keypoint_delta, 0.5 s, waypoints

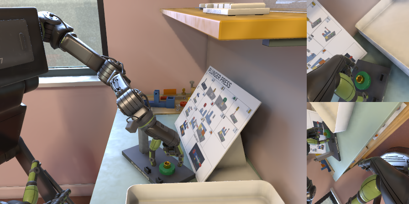R -270 402 497, 6 -17 98, 44 89 13, 96, tips 15 -12 123, 21 106 124, 4 106 125, -13 107 122, -28 104 102. L 29 455 630, 0 100 -1, -100 0 8, 43, tips 15 -7 124, 15 -86 126, 6 -43 74, -10 -40 66, -21 -39 59. Base. Camera 504, -1 37 93, 100 3 0

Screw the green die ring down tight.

R500500500500500500500500500 L500512501505500499496500500t500498500i500501500r500500500l500500500 B500500500
